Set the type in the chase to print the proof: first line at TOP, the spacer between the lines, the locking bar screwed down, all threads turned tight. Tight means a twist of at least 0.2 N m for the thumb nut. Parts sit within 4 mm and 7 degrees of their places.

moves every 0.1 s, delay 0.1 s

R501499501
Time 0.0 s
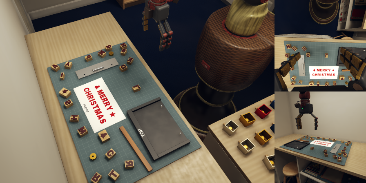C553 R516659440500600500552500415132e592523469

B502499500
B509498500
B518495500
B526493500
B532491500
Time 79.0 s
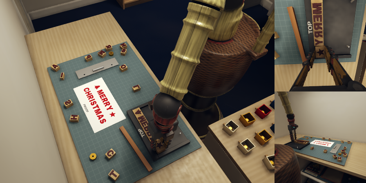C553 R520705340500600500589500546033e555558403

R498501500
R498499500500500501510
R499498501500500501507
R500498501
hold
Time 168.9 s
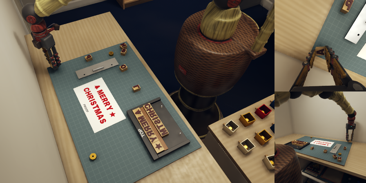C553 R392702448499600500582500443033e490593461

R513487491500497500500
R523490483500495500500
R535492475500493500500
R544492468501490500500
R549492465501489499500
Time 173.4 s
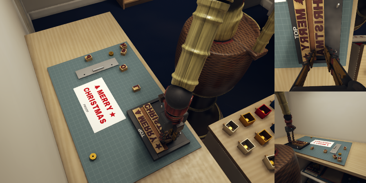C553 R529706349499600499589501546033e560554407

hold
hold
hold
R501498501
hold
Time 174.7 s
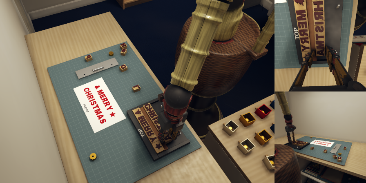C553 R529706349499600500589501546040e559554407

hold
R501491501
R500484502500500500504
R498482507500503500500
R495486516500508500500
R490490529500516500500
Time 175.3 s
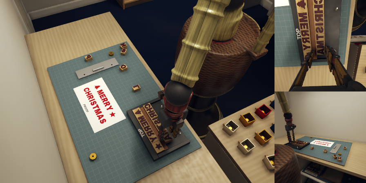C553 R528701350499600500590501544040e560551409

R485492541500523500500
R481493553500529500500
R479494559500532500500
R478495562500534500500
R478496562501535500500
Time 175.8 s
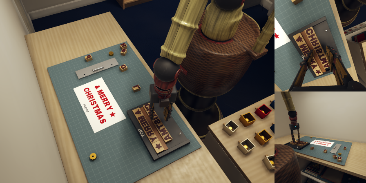C553 R520698372499600499600501503044e557544423

R478496562501535500500
R478497561501534500500
R477497562501534500500
R477498562501535500500
R477499562501535500500
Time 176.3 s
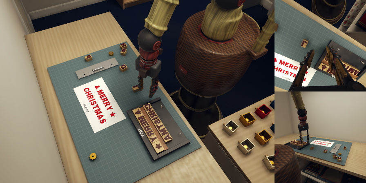C553 R507697404500600499582499443044e552539440

R478500562501534500500
R478500562501534501500
R477501562502535501500
R477502562502535500500
R477502562501535500500
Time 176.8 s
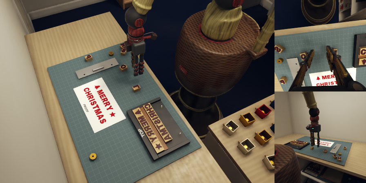C553 R495697437500600499532499405044e546538456

R476502562501534501500
R477503561501534501500
R480504555502531500500
R482505547502527500500
R487507533501519500500
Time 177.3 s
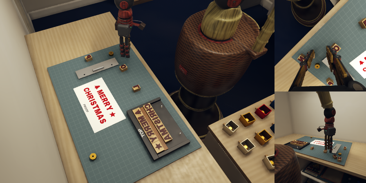C553 R483699468500600498472498404044e538541471

R492508521501512501500
R497505509
R500500502
R501498499501500500500
R501498500
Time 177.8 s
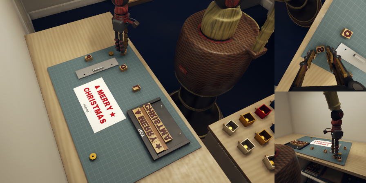C553 R479703478500600499453499412044e534544476

hold
hold
hold
R502498498
hold
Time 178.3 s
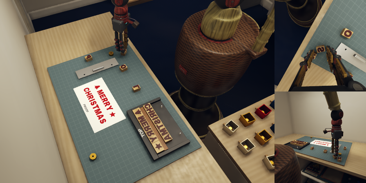C553 R479703478500600500453500412044e533544476

hold
R502499499
hold
hold
R501502500
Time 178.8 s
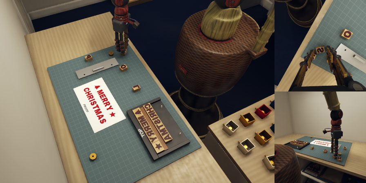C553 R479703478500600500453500412044e534544476

R502506499
R502509499
R501509499
R501507500
R501504500500499501495
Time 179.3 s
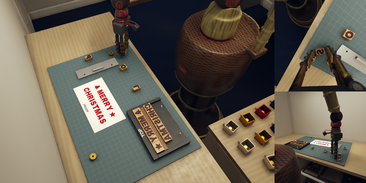C553 R479707478500600500453500412044e531547476

R502500500500496501500
R502499500500492500500
R501498500500490500500
R501499500500490500500
R501498500500493500500
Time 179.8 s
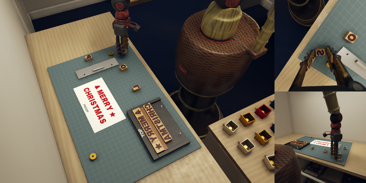C553 R479708478500600500462500408043e530548476

hold
hold
R501499499500501500491
hold
hold
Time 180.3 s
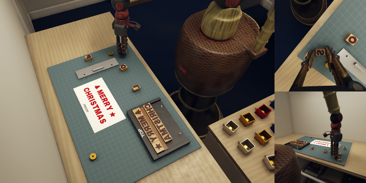C553 R479708478500600500468500405038e530548476

hold
hold
R501498500500500500495
hold
hold
R502492500
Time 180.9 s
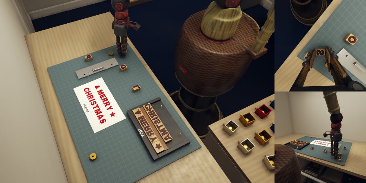C553 R479708478500600500467500406033e530548476

R502485500
R501480500
R502479499500499500500
R503482494500497500500
R506486486500493500500
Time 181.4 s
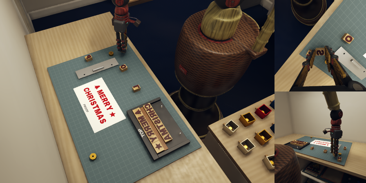C553 R479701478500600500467500405033e535543476

R511490473501487500500
R516491461500481500500
R521493451500475500500
R523493445499472500500
R524494443499471500500
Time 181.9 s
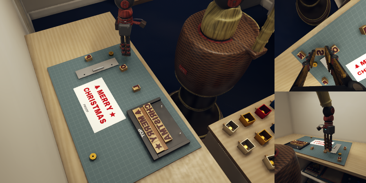C553 R485696462499600501494501400033e542539467

R523495442499470500500
R523496442499470499500
R523496442499471499500
R523496443498471499500
R523497443498470499500
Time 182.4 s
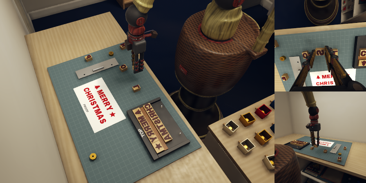C553 R498694431499600502546502411033e549537453

R523497443499470499500
R523498442499470500500
R523499442498470500500
R523500443498470499500
R522500443499471499500
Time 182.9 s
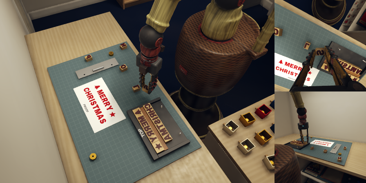C553 R509694404498600501582502443033e555538438

R522500443499471499500
R522501442499470499500
R523501442498470499500
R523502443498470499500
R522502444498471499500
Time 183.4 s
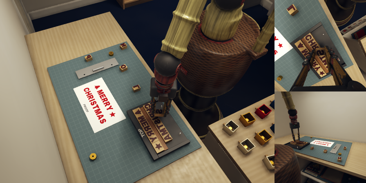C553 R522695370499600501600501499033e559543422

R520504449499474500500
R517505456499477500500
R512506469499483500500
R507506481499490499500
R503504492499495499500
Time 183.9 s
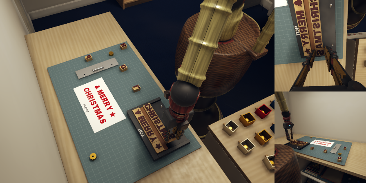C553 R532698345499600501591501542033e563550408

hold
R500498501499500500500
hold
hold
R500500502
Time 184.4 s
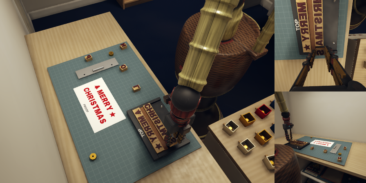C553 R533699343500600499589501546033e563551407

R500501503500499500500
R500504504
R500507503
R500510502
R500510501
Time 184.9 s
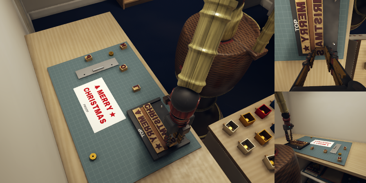C553 R533702344500600500589500546033e562553406

R500507500
R499503500
R498501500
R498500501500500500510
R499499501500500500507
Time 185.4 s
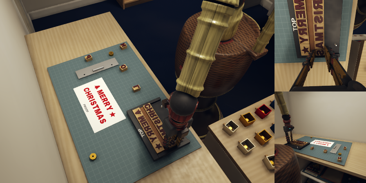C553 R532706343500600500589500546033e561555404

R500498501
hold
hold
hold
hold
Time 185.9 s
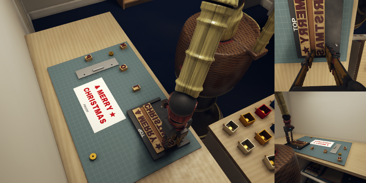C553 R532706343500600500589500546040e561556404

hold
hold
hold
R500498502
R500498503
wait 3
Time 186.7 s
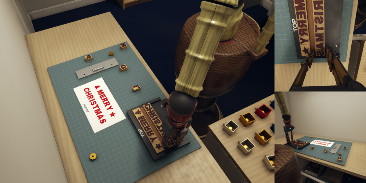C553 R532706344500600500589500546040e561555404

R500491501
R499484502500500501486
R496482506500502501500
R492486513500505500500
R483490524500510499500
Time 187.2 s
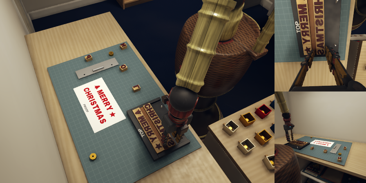C553 R531701345499600500589501545040e562552406

R474492534500514500500
R467493542500518500500
R464494548500520500500
R462495550500522500500
R461495550500522500500
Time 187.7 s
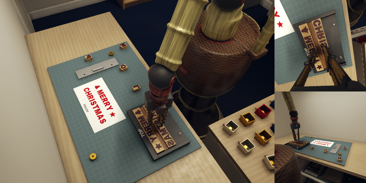C553 R515698365500600499599500516026e555548417

R461496550501521500500
R461496550501521501500
R462498550501522501500
R462498550501522501500
R461499550501521500500
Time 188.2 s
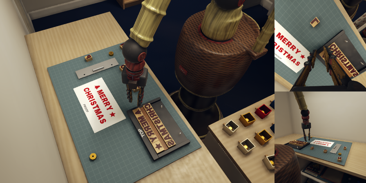C553 R494697390500600499597500477026e545545431

R460499550501521500500
R460500550501522501500
R461500550501522501500
R461501550501521501500
R461502550501521501500
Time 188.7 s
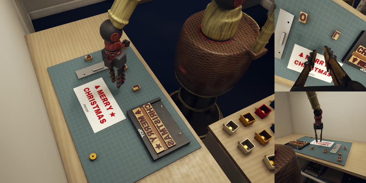C553 R473697416500600499581499441026e534547444

R460503550501522501500
R461503549500521501500
R465504544500519501500
R470505538501517501500
R479506527501512500500
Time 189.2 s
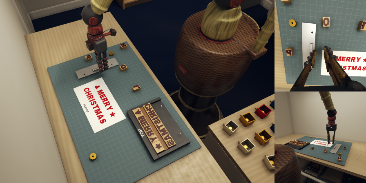C553 R453700441500600499554499416026e523552456

R487507516501507500500
R494504507501503501500
hold
hold
hold
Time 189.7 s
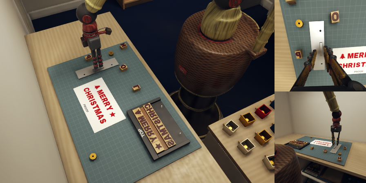C553 R447702447500600499546500411026e518556460

hold
R501499500
R501499499
R502499498
hold
hold
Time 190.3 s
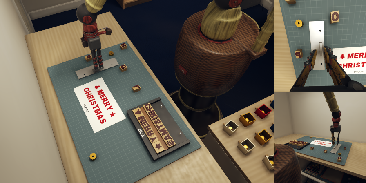C553 R447702447500600500546500411026e518556460

hold
R501502500
R502507499
R502511499
R502511499
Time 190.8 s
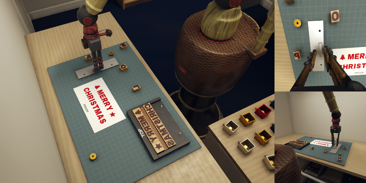C553 R448705446500600500546500411026e517557459

R501508500
R501505500
hold
R502500500
R502499500501500500474
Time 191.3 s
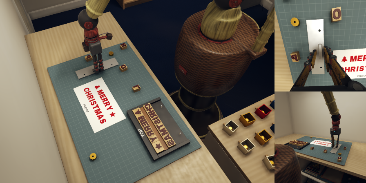C553 R447709446500600500546500411026e515560459

hold
hold
hold
hold
hold
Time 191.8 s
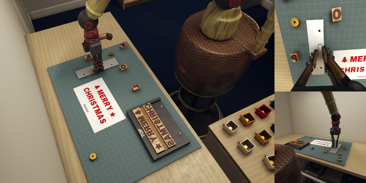C553 R448709446500600501546501411014e515560459

hold
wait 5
R501497500
hold
hold
R501491500
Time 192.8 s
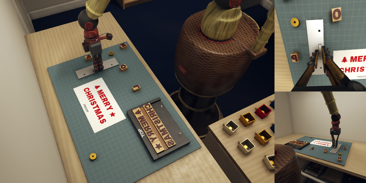C553 R448709446500600500546501411011e515560459

R501484500
R501478500
R502477499
R505479496500498500500
R511484491500495500500
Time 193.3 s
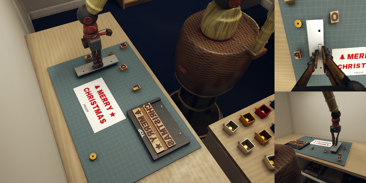C553 R448702446500600500546501411011e518556459

R521488482500489501500
R532490473500484500500
R540491466500480500500
R545492462500478500500
R546493461500477499500
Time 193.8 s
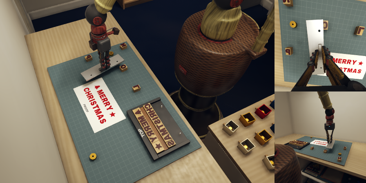C553 R460697436499600500565501424011e528548454

R546494461500476499500
R546496461499476499500
R546496461499476499500
R546496461500476499500
R546497461500476499500
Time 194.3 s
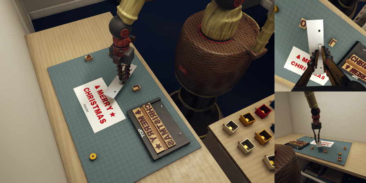C553 R484695415499600500591501458011e541542445

R546498461499477500500
R546499461499477499500e517497478
R546500462499476499500
R545501462499476499500
R545502462499476499500
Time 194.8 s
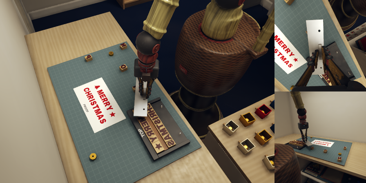C553 R509695394499600500600501500011e553539434

R544502462499477499500
R541503465499479499500
R536504470499482499500
R525506479499487500500
R515507488499492500500
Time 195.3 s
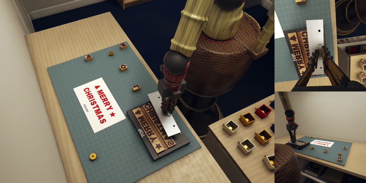C553 R531697375499600500592501538011e563541424

R507504496499496499500
R502500499
hold
hold
hold
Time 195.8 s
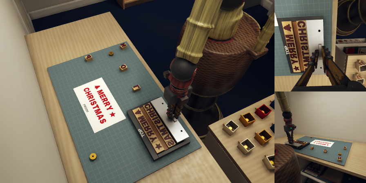C553 R535700372500600499589501545011e564543421

hold
R500497502
R499497502
hold
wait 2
R500499501
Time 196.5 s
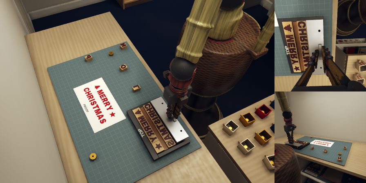C553 R535700372500600499589501545011e564543421

R500501501
R500503502500500501500
R500503502
R500502501
R500501501
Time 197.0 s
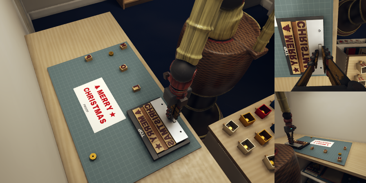C553 R534702372499600499589501545011e563544420

R500501501
R500501502
R500502501
R500503501
R501503501
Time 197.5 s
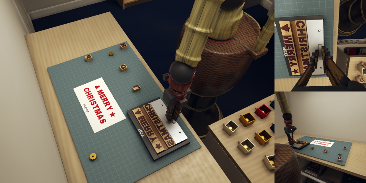C553 R534704372499600499589501545011e562545419

R501503501
R500502502
R500501502
R500500502
R501500501
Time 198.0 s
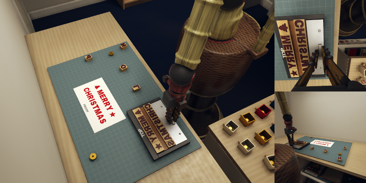C553 R534707372499600499589501545011e561547417

hold
hold
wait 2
R500499502500500500510
hold
hold
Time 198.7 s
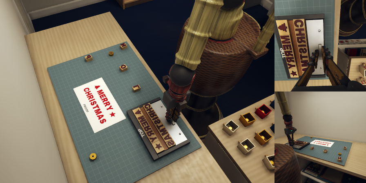C553 R534707372499600499589501545011e561547417

hold
R500499501
hold
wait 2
R501494501
R501489501
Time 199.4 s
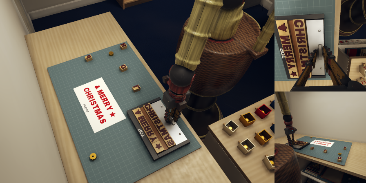C553 R534707372499600500589501545021e561547417

R500486501
R499485501500500500514
R494485498
R488486495
R476488488500499500500
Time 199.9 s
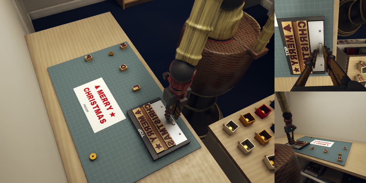C553 R533701371499600500589501545022e563544420

R465491483
R455493478500499500500
R449494475500499500500
R447495474499499500500
R448496475499499500500
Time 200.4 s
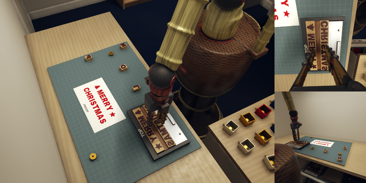C553 R517698363499600500588501547036e554548416

R448497475499499501500
R447498474500499501500
R447500474500498501500
R447501474
R448502474499499501500
